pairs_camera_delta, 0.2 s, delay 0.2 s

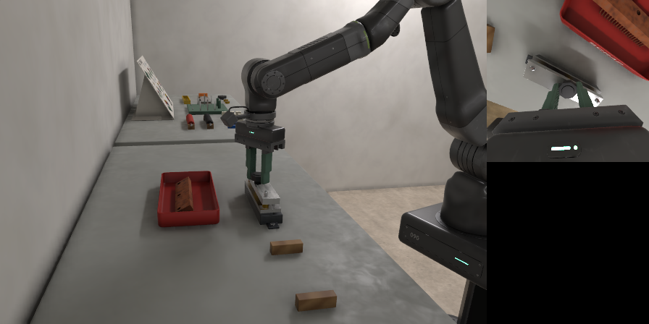R 34 32 900, -2 95 32, -71 -24 67, 32. Base. Camera 391, 2 -95 -31

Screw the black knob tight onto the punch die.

position x=+1 y=+0 z=+0 rotation rx=-0.2 ry=+10.3 rz=+3.4 grip=+11 | base forward=+0 left=+0 turn_left=+0.0
